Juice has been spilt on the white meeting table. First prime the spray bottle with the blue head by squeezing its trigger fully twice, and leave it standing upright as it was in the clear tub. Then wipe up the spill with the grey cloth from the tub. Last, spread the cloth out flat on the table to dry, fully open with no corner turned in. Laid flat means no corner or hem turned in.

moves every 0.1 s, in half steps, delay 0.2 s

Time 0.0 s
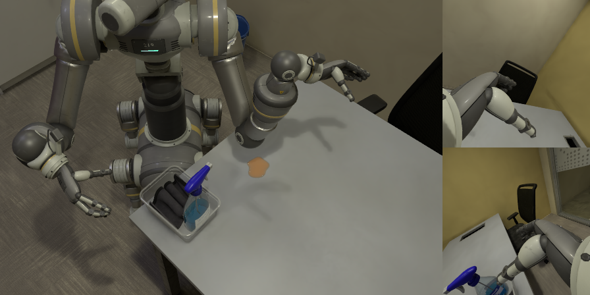C553 R437700369588545514511510401080t513490603i518589604m503590605r489590602l476588586e380737437 L591673432578539450446500416081t513510603i518411604m503411605r489410602l476412586e527735442

hold
R501492502e479486503 L499494503e495494498
R499474503497500499500e447458507 L500478504497500499500e485476497
R498456505e433428515 L499462507e474458503
R498448505498500501500e438412517 L498452508498500501500e472446507
R499444503e448406513 L500446504e475438505
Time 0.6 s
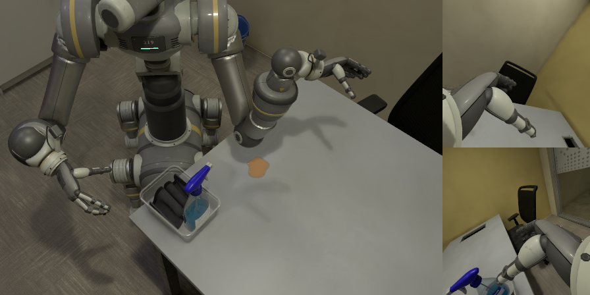C553 R437696369589544514511509401080t513490603i518589604m503590605r489590602l476588586e375733438 L591670433578538450446499416081t513510603i518411604m503411605r489410602l476412586e526733441

R500450500500500500500e462416515 L502450499500500500500e474442508
R499460498e477428516 L501458497e474450515
R500464500e484434516 L499462498e475454517
R501466497e487436514 L499464498e478454517
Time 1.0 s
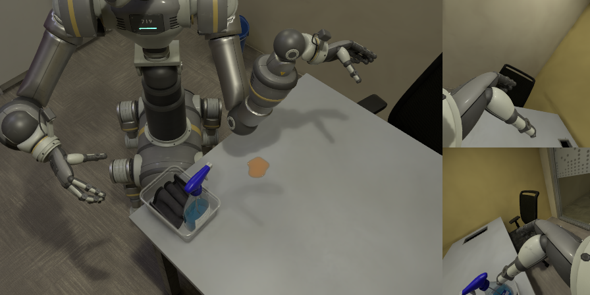C553 R437684370588545513511508401080t513490603i518589604m503590605r489590602l476588586e364714441 L591658434578538449446498416081t513510603i518411604m503411605r489410602l476412586e521719442

R501466497502500499500e488434511 L500462496e476452514
R501466497e488434511 L500464496503500501500e476452514
R499470498503500501500e488434511 L500468496e474454515
R501480497e489440513 L500478496e471460519
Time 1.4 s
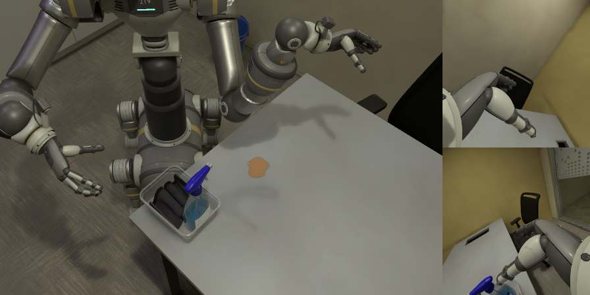C553 R437676370589544514511509401080t513490603i518589604m503590605r489590602l476588586e361699444 L591650433578538450446499416081t513510603i518411604m503411605r489410602l476412586e515709446

R500494496e487458510 L502492495502500499500e474476510
R498504497
hold
hold
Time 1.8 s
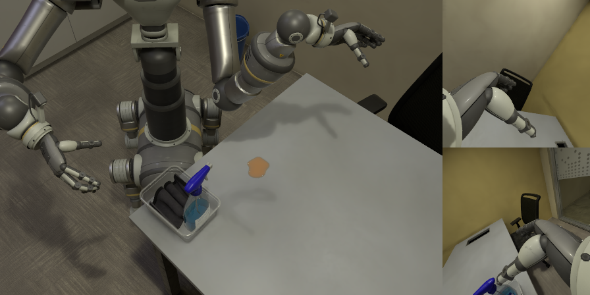C553 R437672370588545514511509401080t513490603i518589604m503590605r489590602l476588586e358686446 L591646433578538450446500416081t513510603i518411604m503411605r489410602l476412586e509701449

L499496503
hold
hold
Ri501500500r500489501l500497502
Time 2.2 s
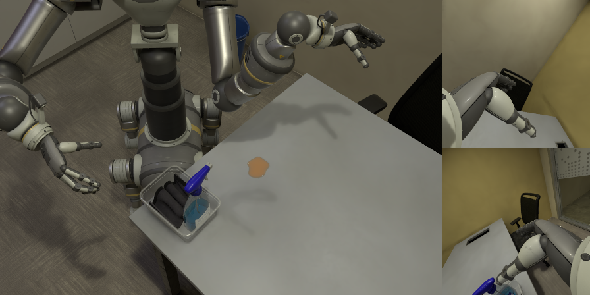C553 R437672369588545514511510401080t513490603i518589604m503590605r489590602l476588586e358686446 L591646433578538450446500416081t513510603i518411604m503411605r489410602l476412586e509701448

Rm501500500r500467495l501480506
Ri502500500m502500500r501449473l505453495
Rr502457459l506449471
Rr502479460l504468461
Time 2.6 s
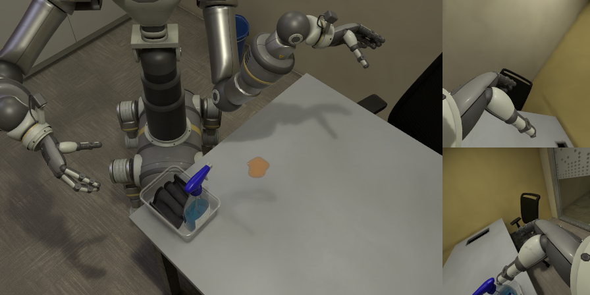C553 R437672369588545514511510401080t513490603i519589604m504590605r489566601l477575591e358686446 L591646433578538450446500416081t513510603i518411604m503411605r489410602l476412586e509701448

Rr501495481l501491472
Rl500500487
Rr500500498
R503500501502502499500r500500497l500501497
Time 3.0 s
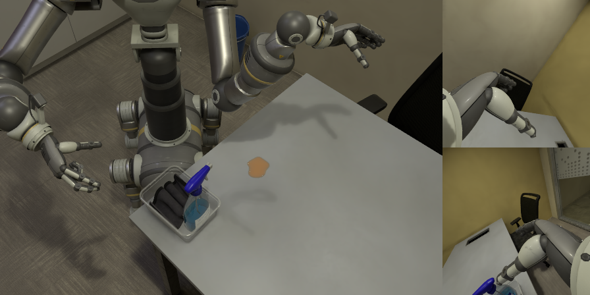C553 R437672369588545514511510401080t513489603i520589604m505590605r492534559l482532554e358686446 L591646432578538450446500416081t513510603i518411604m503411605r489410602l476412586e509701448

R505498502502502496500r500500498
R508496502503502494500r500500498
R511492503507502489500e500498500
R515490503512502484500e499498498
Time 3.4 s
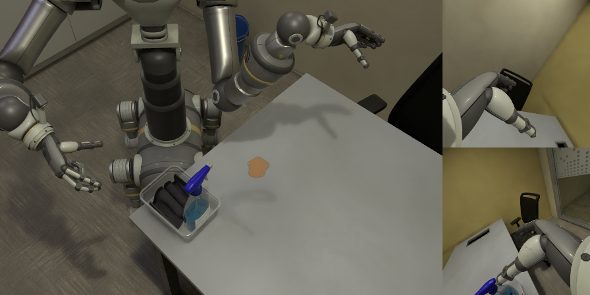C553 R438672369589543514510511401080t513489603i520589604m505590605r492534556l482533550e358687446 L591646432578538450446500416081t513510603i518411604m503411605r489410602l476412586e509701448

R521488504514504480500e502500499
R526486506517506477500e504504500
R527482508521506472500e504506500
R530482508525504467500e507506501
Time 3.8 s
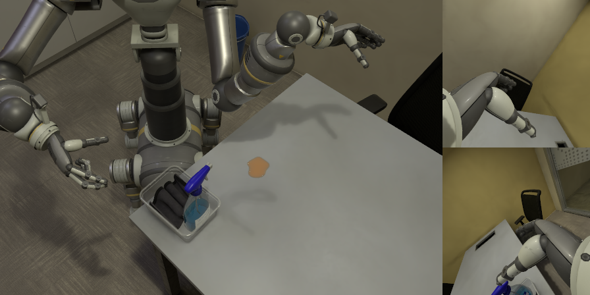C553 R442669370594529515510519402080t513489603i520589604m505590605r492534555l482533550e358687446 L591646432578538450446500416081t513510603i518411604m503411605r489410602l476412586e509701448

R532478507528504464500e507506501
R530476508533506461500e507506501
R531476510538506458500e507508501
R531474510541504454500e509508500
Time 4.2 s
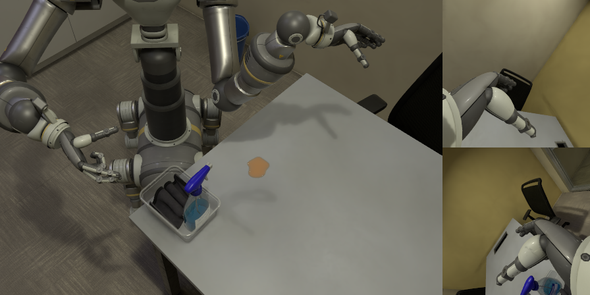C553 R449664372599501514513535407080t513489603i520589604m505590605r492534555l482533550e360688446 L591646433578538450446500416081t513510603i518411604m503411605r489410602l476412586e509701449

R530472508546502451500e509508500
R527472508551500448500e509508500
R525474507555500446500e510510501
R522480506560498443500e510512501
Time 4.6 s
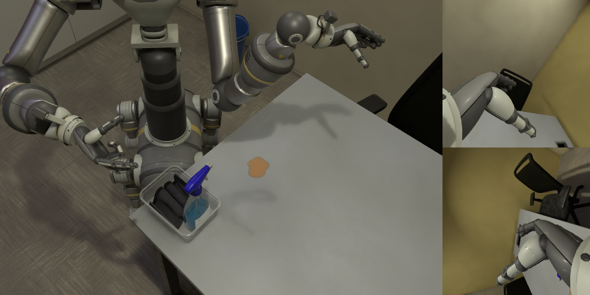C553 R455657374593463506527557423080t513489603i520589604m505590605r492534555l482533550e361689446 L591646432578538450446500416081t513510603i518411604m503411605r489410602l476412586e509701449

R519482505563496441500e510512501
R518488504567492439500e513510502
R515492503570490437500e513510502
R513498502572488436500
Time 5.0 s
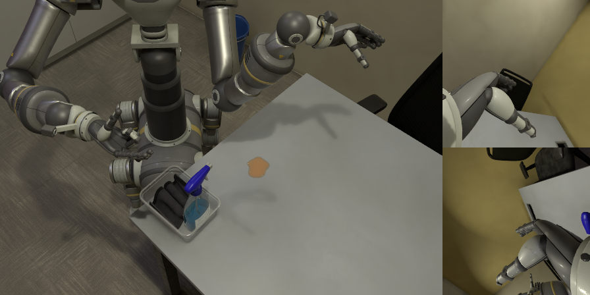C553 R459651374568429482557568453080t513489603i520589604m505590605r492534555l482533550e364692446 L591646432578538450446500416081t513510603i518411604m503411605r489410602l476412586e509701448

R512504500574486435500
R511510499577486433500
R512518500577484433500e512508500
R513526502578482431500e513512502
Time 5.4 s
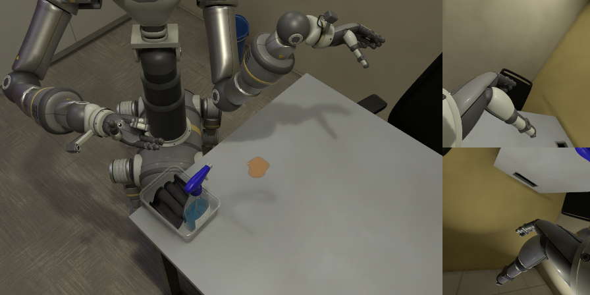C553 R461651373534425444589545494080t513489603i520589604m505590605r492534555l482533550e367695447 L591646432578538450446500416081t513510603i518411604m503411605r489410602l476412586e509701449

R515534506578482431500e514512504
R515538506578482431500e514512504
R514542508577484429500e514512504
R516546512577486429500e513510502
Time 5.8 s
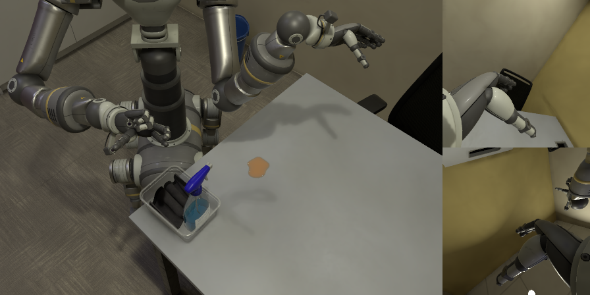C553 R462657372513452413599497517080t513489603i520589604m505590605r492534555l482533550e369697447 L591646432578538450446500416081t513510603i518411604m503411605r489410602l476412586e509701448

R518550515574488428500e513510502
R518552520571490430500e514512504
R517552522569492431500e512510505
R516552523567494432500e512510505
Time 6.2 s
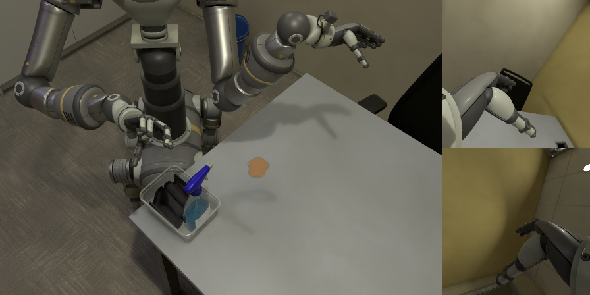C553 R466671375512508401574433504080t513489603i520589604m505590605r492534555l482533550e372699448 L591646432578538450446500416081t513510603i518411604m503411605r489410602l476412586e509701449

R517552525565498433500e513510502
R516552528562502435500e513510502
R513548532560504439500e511508503
R512548533555508443500e512508505
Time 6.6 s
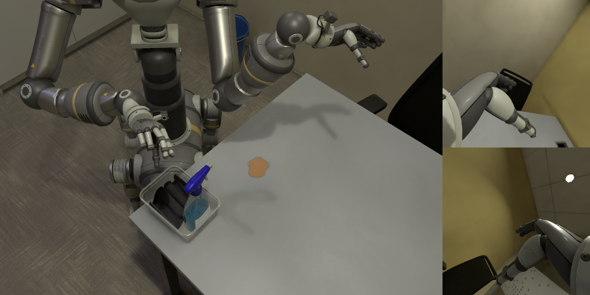C553 R471684381530545416532412464080t513489603i520589604m505590605r492534555l482533550e375701449 L590646432578538450446500416081t513510603i518411604m503411605r489410602l476412586e509701448

R509546532553512447500e512508505
R509544532549512449500e511506503
R506542531545514454500e508506502
R503540530541516458500e508506502
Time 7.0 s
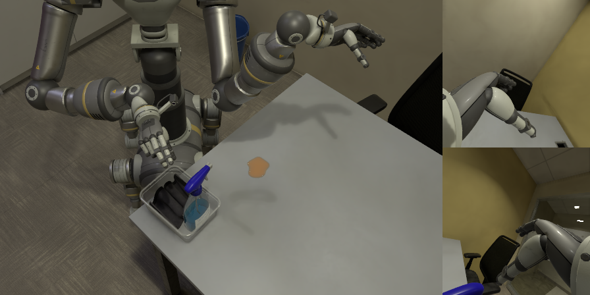C553 R473694389548559436493429430080t513489603i520589604m505590605r492534555l482533550e378703450 L591646433578538450446500416081t513510603i518411604m503411605r489410602l476412586e509701448

R502538531538518462500e509506504
R501534530536518466500e508506502
R500530528532518471500e508506502
R498526524527516475500e508504502
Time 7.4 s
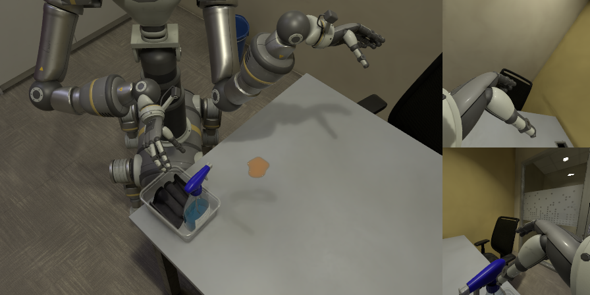C553 R474703396560560447465460415080t513489603i520589604m505590605r492534555l482533550e380705451 L591646433578538450446500416081t513510603i518411604m503411605r489410602l476412586e509701449

R498524524522516478500e505504502
R497522523520514482500e505504502
R498518517517512486500e504502502
R498514513514510488500e503502501
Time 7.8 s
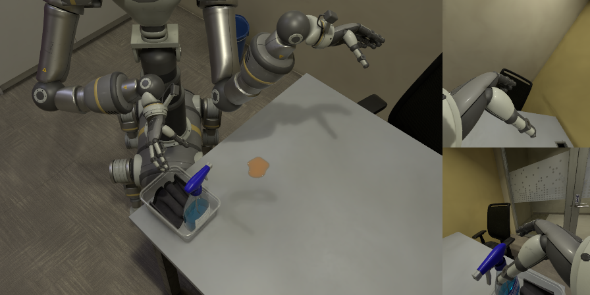C553 R474709402565558451449485415080t513489603i520589604m505590605r492534555l482533550e381706451 L591646433578538450446500416081t513510603i518411604m503411605r489410602l476412586e509701448

R498512513510508490500e503502501
R498508508508506493500e503502501
R500504504505504497500e503500501
R499502503
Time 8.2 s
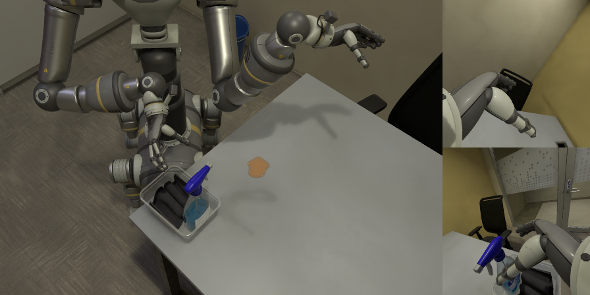C553 R474712405567557452443498418080t513489603i520589604m505590605r492534555l482533550e382706451 L591646432578538450446500416081t513510603i518411604m503411605r489410602l476412586e509701448

hold
hold
hold
R509510492t500501500i500499500m500499500
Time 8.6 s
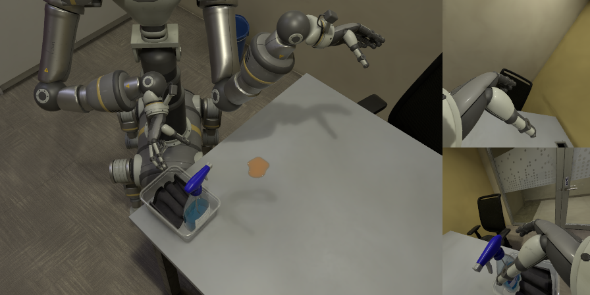C553 R474713405566557452442500419080t513489603i520589604m505590605r492534555l482533550e382706452 L591646433578538450446500416081t513510603i518411604m503411605r489410602l476412586e509701449

R518522483t500503501i500497501
R526536476t500508503i500495502m500496501r500500499l501500499
R532544471500498500500t500501500i500500501m500499500r500501500l501500500
R534542471r500500501e528502493
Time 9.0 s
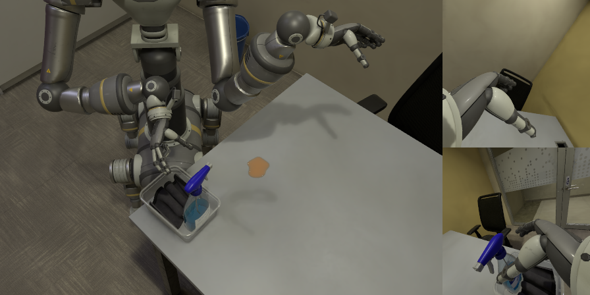C553 R476716402566557452442500419080t513491604i520587605m505589605r492534555l482533550e384707452 L591646433578538450446500416081t513510603i518411604m503411605r489410602l476412586e509701449

R533538472r500500501e529500490
R532534475e531502494
R531528478t500499500
R527522482
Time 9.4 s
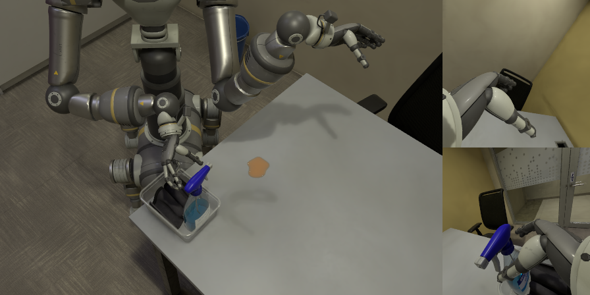C553 R483724397567557453442500418080t513492604i520586605m505588605r492534556l482533550e390708451 L590646432578538450446500416081t513510603i518411604m503411605r489410602l476412586e509701448

R520516486
R509508492
R502502496
hold
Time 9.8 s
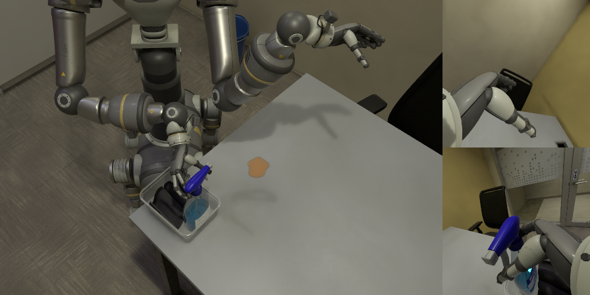C553 R489730393567557453442500418080t513491604i520586605m505588605r492534556l482533550e396709450 L591646432578538450446500416081t513510603i518411604m503411605r489410602l476412586e509701448

Rt500504501i501500500m500498500
Rt500508501i500496500m500495500
Rt500511501i500493500m500492500
Rt500511500i500497500m500490500
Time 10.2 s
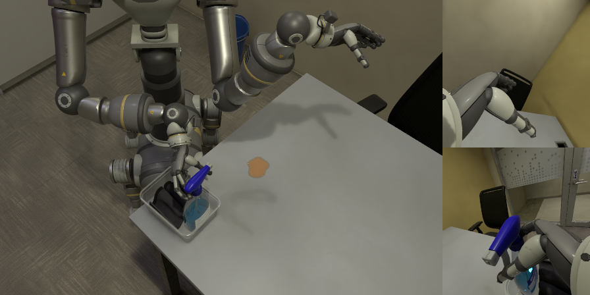C553 R489730392567557453442500418080t513493604i520585606m505587605r492534556l482533550e397709450 L591646432578538450446500416081t513510603i518411604m503411605r489410602l476412586e509701448

Rt500510499i500506498m500489500
Rt500497500m500489500
Rt500509501i500496501m500495500r500500499l500500499
Rt501523499i499486502m500491499r500500497l500500498
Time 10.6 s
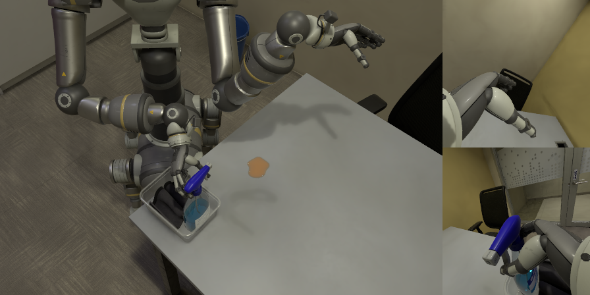C553 R489730392567557453442500418065t513502605i520582606m505579605r492534556l482533550e397709450 L591646433578538450446500416081t513510603i518411604m503411605r489410602l476412586e509701448

R500500500t502536496i499481502m500489499
R499500498t501531496m500485498l500500498
Rt503527494i499485499m500481497r500500498l501500498
R498498497t503525493i499481497m500478495r500500498
